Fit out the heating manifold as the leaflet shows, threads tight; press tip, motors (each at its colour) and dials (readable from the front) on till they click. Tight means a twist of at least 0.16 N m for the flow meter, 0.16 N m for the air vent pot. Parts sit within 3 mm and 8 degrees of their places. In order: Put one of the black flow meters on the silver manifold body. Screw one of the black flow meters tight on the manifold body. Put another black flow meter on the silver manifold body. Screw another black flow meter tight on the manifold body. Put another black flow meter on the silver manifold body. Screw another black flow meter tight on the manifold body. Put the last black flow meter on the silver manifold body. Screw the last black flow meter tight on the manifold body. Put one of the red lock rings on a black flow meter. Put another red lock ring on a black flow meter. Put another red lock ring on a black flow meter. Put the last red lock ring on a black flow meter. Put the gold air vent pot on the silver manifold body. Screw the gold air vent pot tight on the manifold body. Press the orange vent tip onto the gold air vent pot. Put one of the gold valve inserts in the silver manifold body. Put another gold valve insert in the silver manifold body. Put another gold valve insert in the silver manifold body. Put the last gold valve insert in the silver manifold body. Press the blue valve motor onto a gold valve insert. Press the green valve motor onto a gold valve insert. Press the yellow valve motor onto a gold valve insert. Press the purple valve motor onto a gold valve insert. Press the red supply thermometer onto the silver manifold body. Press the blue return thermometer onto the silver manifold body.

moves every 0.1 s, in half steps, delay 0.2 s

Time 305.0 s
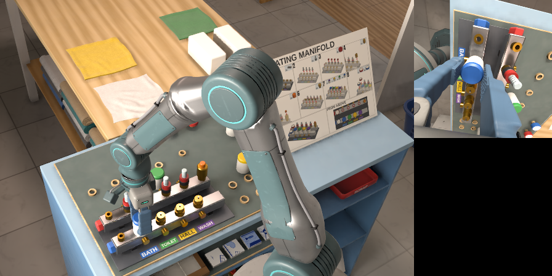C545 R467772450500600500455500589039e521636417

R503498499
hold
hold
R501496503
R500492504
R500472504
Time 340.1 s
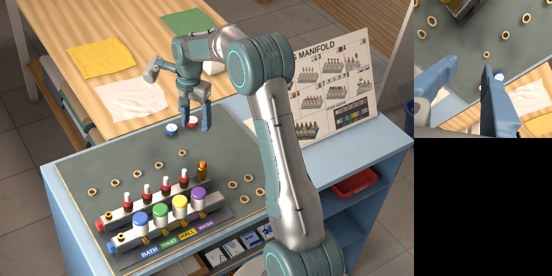C545 R496760533500600499408501540050e530655458

R492574597
R494568570
R496550541
R498526516
hold
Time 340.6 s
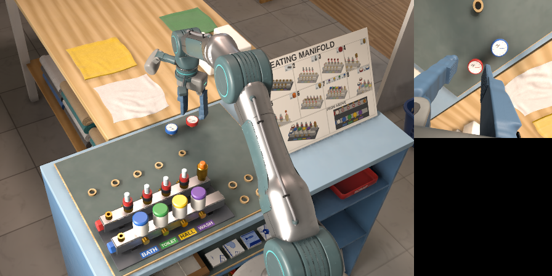C545 R494778558501600499408501540050e526679476

hold
hold
hold
hold
hold
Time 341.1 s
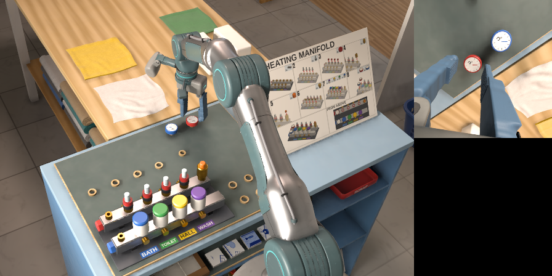C545 R494780559500600500408500540050e526679476

hold
R498496496
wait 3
R502506495
R502514495
R502526495
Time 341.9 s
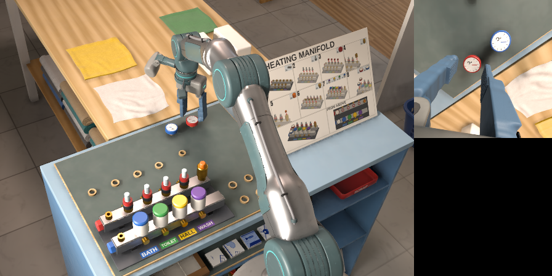C545 R494780559500600500408500540050e526679476

R500532496
R502528495
R505514496
R505506496
hold
